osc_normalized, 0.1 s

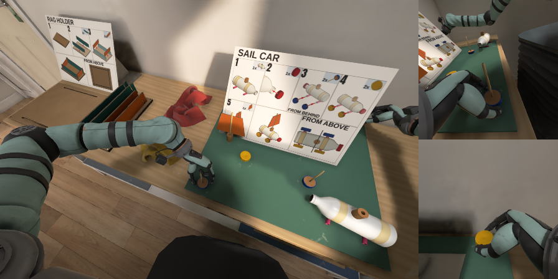R 670 -426 77, 35 61 -71, 87 -50 0, 19, tips 13 16 104, 14 59 105, 5 37 55. L 356 94 19, -52 -11 -85, -21 98 1, 25, tips 13 -13 104, 12 -65 105, 5 -37 62. Base. Head 11 42. Camera 194 16 515, 55 15 -82, 19 -98 -5

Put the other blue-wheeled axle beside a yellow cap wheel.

[-0.049, -0.017, 0.152, 0.000, 0.000, 0.000, 0.89, 0.000, 0.000, 0.000, 0.000, 0.000, 0.000, 0.000, 0.000, 0.000, 0.000, 0.000, 0.000, 0.000, 0.000, 0.000, 0.50, 0.000, 0.000, 0.000, 0.000, 0.009, 0.000, 0.000, 0.000, 0.000, 0.000, 0.000, 0.000, 0.000, 0.000]
